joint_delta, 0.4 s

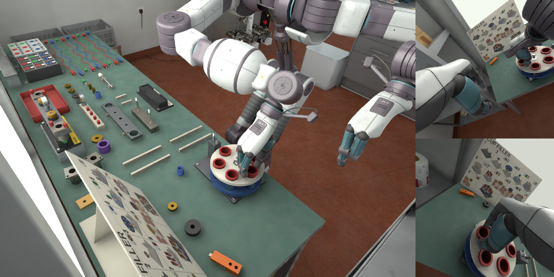R joints 106 -16 -94 87 46 -95 102, 561 412 102, 0 1 -100, 100 1 0, 19, tips 21 30 153, 23 83 155, 8 56 79. L joints 116 120 -86 129 83 -59 17, 416 598 226, 0 0 -100, -100 -9 0, 28, tips 21 -24 153, 22 -92 155, 9 -54 92. Torso joints 468. Base. Camera 1019 753 710, -48 -57 -67, -78 62 3

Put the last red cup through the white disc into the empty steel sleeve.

R498500498499498502500484t502516497i502484496m500500500 L500499500499500500500500t500500500i500500500m500499500 B500500500
